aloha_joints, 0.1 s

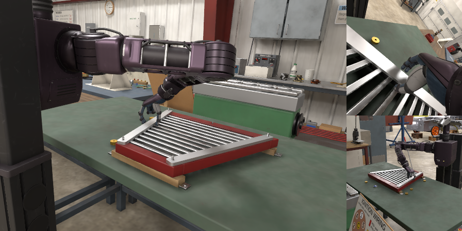R joints 99 78 -116 125 112 -50 -59, 338 -198 62, 3 0 -100, -4 100 -1, 43, tips 12 12 105, 20 66 105, 6 67 105, -8 34 54, -18 33 48. Torso joints 652. Base. Camera -447 -582 335, 90 34 -27, 37 -93 7
[1.725, 1.364, -2.023, 2.190, 1.958, -0.877, -1.036, 0.53, 0.012, 0.012, 0.105, 0.020, 0.066, 0.105, 0.006, 0.067, 0.105, -0.008, 0.034, 0.054, -0.018, 0.033, 0.048, 0.652, 0.000, 0.000, 0.000]

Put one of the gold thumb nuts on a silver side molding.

[1.729, 1.365, -2.021, 2.193, 1.959, -0.881, -1.032, 0.53, 0.013, 0.011, 0.105, 0.020, 0.067, 0.105, 0.006, 0.067, 0.105, -0.008, 0.034, 0.056, -0.018, 0.033, 0.048, 0.652, 0.000, 0.000, 0.000]
